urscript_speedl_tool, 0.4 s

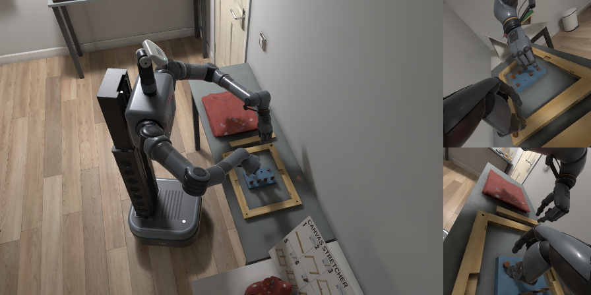R 163 1506 1011, 0 100 0, 26 0 97, 15, tips 17 25 124, 25 68 125, 6 44 75, -13 40 67. L 237 1472 1190, 0 100 -1, -25 1 97, 12, tips 16 -27 123, 25 -66 125, 6 -44 75, -13 -41 66. Base. Camera 1575, 1 79 61, 100 -2 0

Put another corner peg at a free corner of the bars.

speedl(in_tool([-0.008, 0.002, 0.047, 0.00, -0.02, 0.00]), a=5) # right
rq_move(215) # right
set_thumb([0.000, 0.000, 0.000]) # right
set_index([0.000, 0.000, 0.000]) # right
set_middle([0.000, 0.000, 0.000]) # right
set_ring([0.000, 0.000, 0.000]) # right
speedl(in_tool([0.000, 0.000, 0.000, 0.00, 0.00, 0.00]), a=5) # left
rq_move(224) # left
set_thumb([0.000, 0.000, 0.000]) # left
set_index([0.000, 0.000, 0.000]) # left
set_middle([0.000, 0.000, 0.000]) # left
set_ring([0.000, 0.000, 0.000]) # left
set_base([0.000, 0.000, 0.000])
